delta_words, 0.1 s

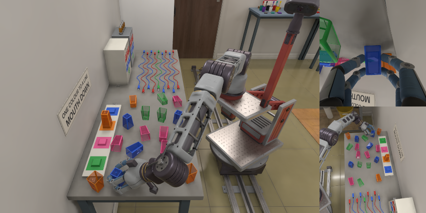R -149 634 420, -72 61 33, -42 -1 -91, 33, tips 18 -24 147, 18 25 147, -18 24 147, -18 -21 147. Base. Camera 680, 0 61 79, 100 0 0

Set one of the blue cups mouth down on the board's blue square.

R up 13 close 15t500505499i500492498m500493498r500507498 B500500500
